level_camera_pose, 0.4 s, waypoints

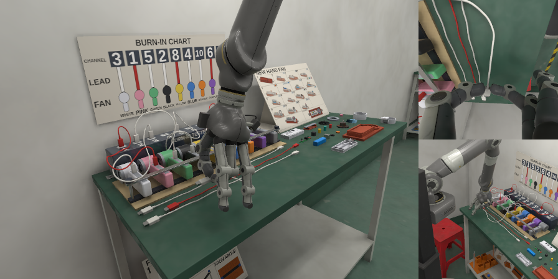R -15 271 504, -29 96 -7, 49 9 -87, 8, tips 0 -18 158, 30 101 173, 0 14 160, -30 100 174. Base. Camera 341, -2 33 94, 100 7 0
R496568376471596493549509413008t500500500i500500500m500500500r500500500 B500500500

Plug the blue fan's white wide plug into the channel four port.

R495548379475597509565523428000t500508495i500494503m500487493r500494502
